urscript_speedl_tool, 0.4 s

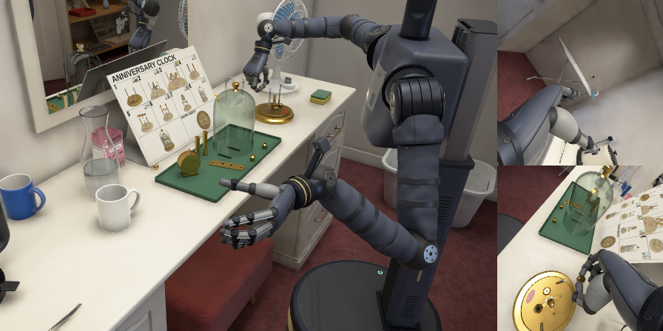R 82 646 1662, 22 97 7, -60 19 -78, 4, tips 18 33 106, 18 60 108, 6 44 64, -10 42 58, -22 41 53. L -12 472 671, -99 -12 -11, -10 -10 99, 96, tips 15 12 123, 21 -106 124, 4 -106 125, -13 -107 122, -28 -104 102. Camera 762, 3 51 86, 100 -5 0

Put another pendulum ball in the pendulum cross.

speedl(in_tool([-0.003, -0.061, 0.129, 0.02, -0.01, -0.04]), a=5) # right
rq_move(255) # right
set_thumb([0.000, 0.000, 0.000]) # right
set_index([0.000, 0.000, 0.000]) # right
set_middle([0.000, 0.000, 0.000]) # right
set_ring([0.000, 0.000, 0.000]) # right
set_little([0.000, 0.000, 0.000]) # right
speedl(in_tool([0.000, 0.000, 0.000, 0.00, 0.00, 0.00]), a=5) # left
rq_move(0) # left
set_thumb([0.000, 0.000, 0.000]) # left
set_index([0.000, 0.000, 0.000]) # left
set_middle([0.000, 0.000, 0.000]) # left
set_ring([0.000, 0.000, 0.000]) # left
set_little([0.000, 0.000, 0.000]) # left
